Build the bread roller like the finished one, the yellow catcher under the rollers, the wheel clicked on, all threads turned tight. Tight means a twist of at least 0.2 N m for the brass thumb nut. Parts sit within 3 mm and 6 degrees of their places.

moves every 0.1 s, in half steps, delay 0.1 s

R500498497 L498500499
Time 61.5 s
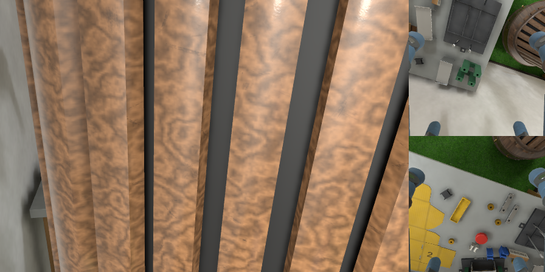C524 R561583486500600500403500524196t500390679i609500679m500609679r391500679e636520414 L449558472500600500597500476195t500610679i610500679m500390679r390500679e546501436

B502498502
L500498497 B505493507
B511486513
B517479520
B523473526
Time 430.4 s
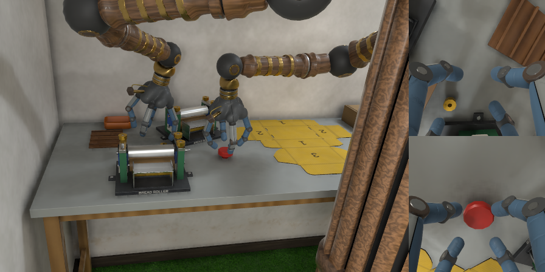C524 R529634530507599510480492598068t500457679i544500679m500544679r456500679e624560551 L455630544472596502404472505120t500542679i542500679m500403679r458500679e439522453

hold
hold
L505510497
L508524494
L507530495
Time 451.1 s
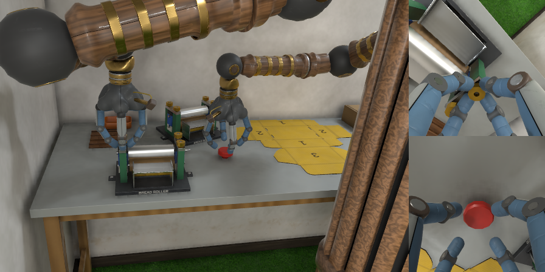C524 R529634530507599510481492598068t500457679i544500679m500544679r456500679e625560551 L448614479500600500502500400019t500519678i519500678m499481678r481501678e443525376

L504496498500598500500
L504494498500598500500
L504494498500598500500
L504496498499598502500e487458515
L504494498499596502500
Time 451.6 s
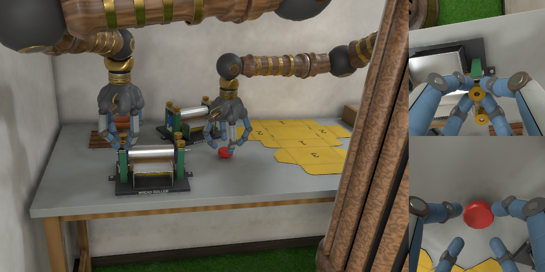C524 R529634530507599510480492598068t500457679i544500679m500544679r456500679e625560551 L448614479500600500420500439019t500519678i519500678m499481678r481501678e440513379

L504494498500596500500
L504496498500598500500e491464514
L504494498500598500500
L504494498500598500500
L504494498502598501500e492466519
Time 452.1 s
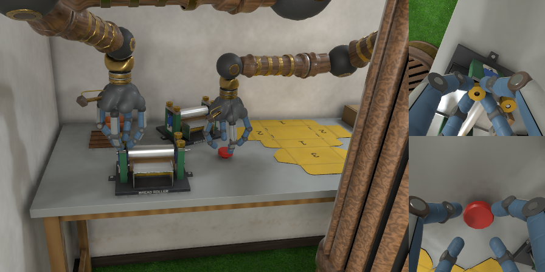C524 R529634530507599510480492598068t500457679i544500679m500544679r456500679e625560551 L448614479500600500404500528019t500520678i520500678m499481678r481501678e438503382

L504494498502598501500
L504494498500598500500t500484491i477500487m502523487r523498486
L504494498500598500500
L504494498500596500500
L503494497500596500500e496472520
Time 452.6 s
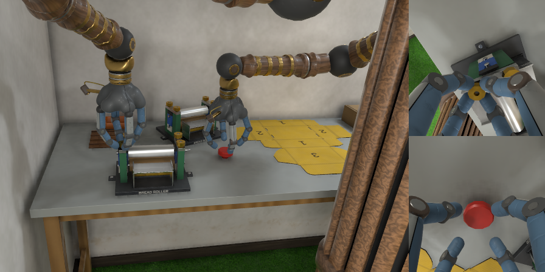C524 R529634530507599510480492598068t500457679i544500679m500544679r456500679e625560551 L448614479500600500474500596019t500520678i520501679m501481679r481500678e436495386

L501494498502588501500
L503494500502554501500i476499486m499523486r522500486
hold
L503494500500502500500
hold
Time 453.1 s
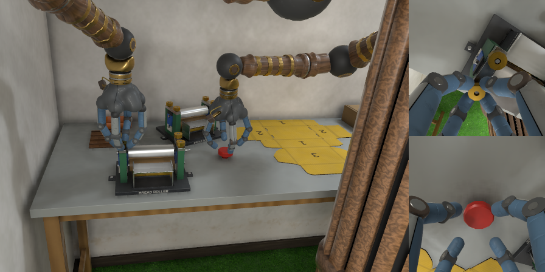C524 R529634530507599510480492598068t500457679i544500679m500544679r456500679e625560551 L448614479500600500507500600019t500520678i520501678m500481679r481500678e436492388

Lt500488493i482499490m500518490r517500490
Lt500496498i494500497m500506497r506500497
L503494500500498500500t500501500i501500500m500499500r499500500
L503496500500494500500t500501500i501500500m500499500r499500500
L503496497500484500500t500502500i501500500m500499500r499500500
L503496497500452500500t500502499i502500499m500499499r498500499
L501498498500418500500t500505499i504500499m500495499r495500499e500522490
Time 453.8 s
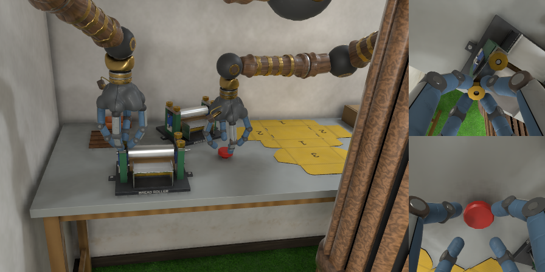C524 R529634530507599510480492598068t500457679i544500679m500544679r456500679e625560551 L448613479500600500496500600024t500522679i523501679m500478679r479500679e436493387

L501500498500404500500t500504500r495500500
L503498500500402500500
L504498498500402500500t500501501i501499501r498500501
L504498498500404500500i501499501e503530487
L503498500500404500500
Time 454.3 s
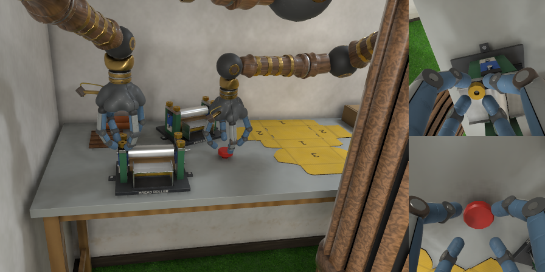C524 R529634530507599510480492598068t500457679i544500679m500544679r456500679e624560551 L448613479500600500419500558034t500527679i526500679m500474678r474500678e437501383

L501498498500402500500
L504500498500402500500e505536491
L504498498500404500500
L503498500499404502500
L503498500500402500500e505536497
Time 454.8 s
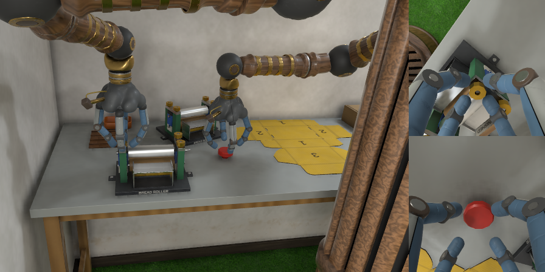C524 R529634530507599510480492598068t500457679i544500679m500544679r456500679e624560551 L448613478500600500405500470034t500527679i527500679m500474678r474500679e439510379

L503498500500402500500
L503498497500402500500
L501498498500404500500
L501498498500404500500e509540495
L503498500500402500500
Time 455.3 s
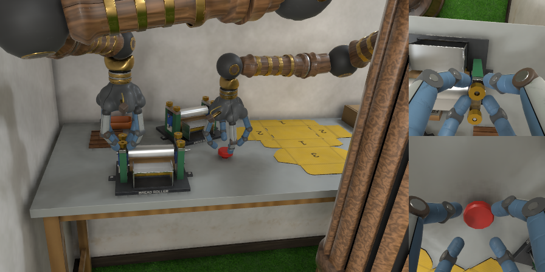C524 R529634530507599510480492598068t500457679i544500679m500544679r456500679e625560551 L448613478500600501467501405034t500527679i527500679m500474678r474500679e442521376

L503498500500402500500
L503500500500404500500e513546497
L503498500500404500500
L504498498500402500500e514544499
L504498498500402500500
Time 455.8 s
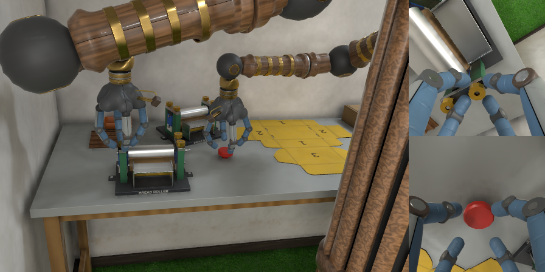C524 R529634530507599510480492598068t500457679i544500679m500544679r456500679e624560551 L448613479500600501557500418034t500527679i527500679m500474678r474500679e446533374

L503498500500400500500
L501498498500398500500e520552504
L501498498500398500500
L503498500500400500500
L504500498500400500500e524554509
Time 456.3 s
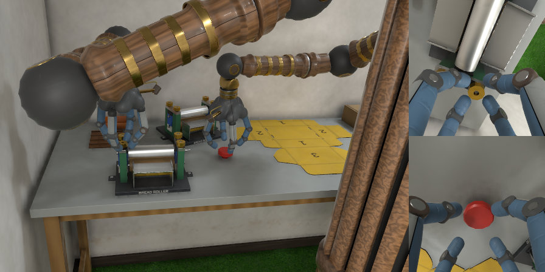C524 R529634530507599510480492598068t500457679i544500679m500544679r456500679e624560551 L448613479500600501600500500034t500527679i527500679m500474678r474500679e453549374

L503498500499398502500
L503498500499398502500
L503498500500398500500e531558515
L504498498500396500500
L503498500499396502500e536560522
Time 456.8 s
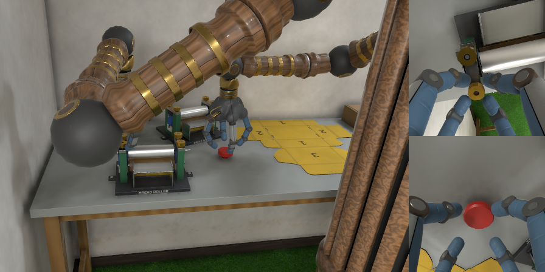C524 R529634530507599510480492598068t500457679i544500679m500544679r456500679e624560551 L448613479500600501556499583034t500527679i527500679m500473678r474500679e462565377

L503498500499422502500
L501498498499466502500
hold
hold
L504498498500500500500i499500500
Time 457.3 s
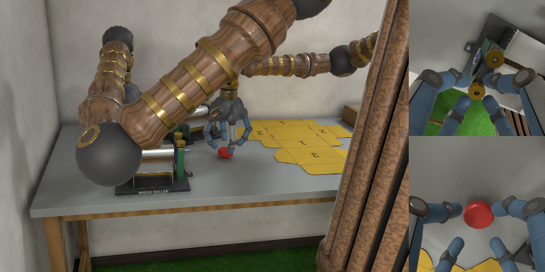C524 R529634530507599510480492598068t500457679i544500679m500544679r456500679e624560551 L448613479500600500514500599034t500527679i527500679m500473678r474500679e465571380

Lt500495500i495500500m499504500r505500500
L503498500502502501500
L503498500502506501500t500495500i494500500m500504500r505500500
L501498498500516500500t500495500i494500500m500505500r505500500
L501498498500552500500t500495500i499500499r505500500e471462491
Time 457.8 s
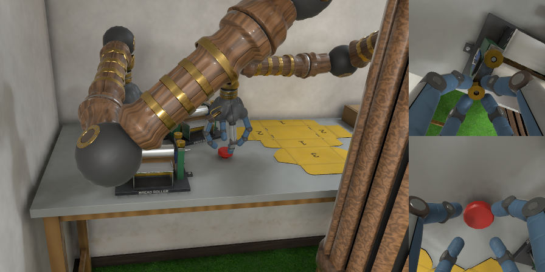C524 R529634530507599510480492598068t500457679i544500679m500544679r456500679e624560551 L448613479500600500520500598024t500521679i522500680m500478679r479500679e465570379

L504498498500590500500t500500499m500502500r501500500
L503498497500604500500t500494496i488501494m500509495r510500494e460436485
L501500498500604500500t500487493i478501489m500518490r519500489
L503498500500602500500t500482490i472501484m500524485r525499484e465440492
L503496500500602500500i474500485r524499485
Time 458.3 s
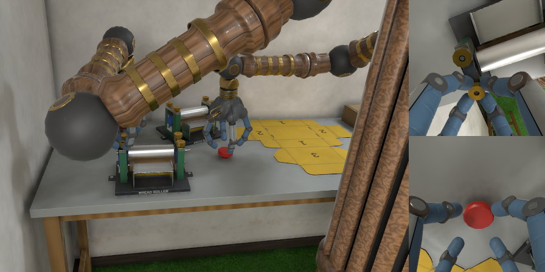C524 R529634530507599510480492598068t500457679i544500679m500544679r456500679e624560551 L448614479500600500590500543020t500519678i520500679m500480678r481500678e455554375

L503496500500602500500r524500485e468440495
L504496498500602500500
L503496500500600500500i475501485
L503496500501598498500e476446504
L503496500501598498500
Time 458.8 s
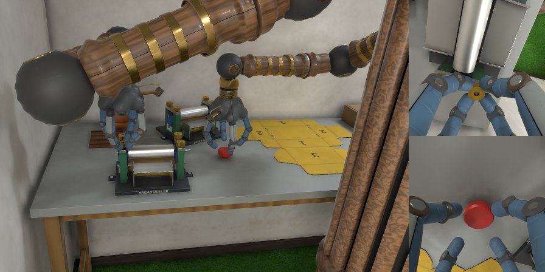C524 R529634530507599510480492598068t500457679i544500679m500544679r456500679e624560551 L448614479500600500587500451019t500519678i520499679m499480678r481500678e448538374

L504496498500598500500
L504496498500598500500e481452508
L503496500500598500500
L503496500500598500500
L504496498500598500500e484456513
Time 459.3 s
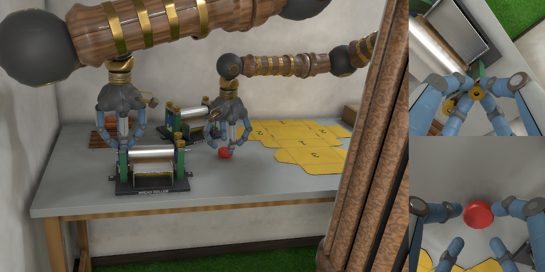C524 R529634530507599510480492598068t500457679i544500679m500544679r456500679e625560551 L448614479500600500512500401019t500519678i519500679m499480678r481500678e443525376

L504496498502598501500
L504496498502596501500
L504496498500596500500e487460515
L504496498499598502500
L504494498499598502500
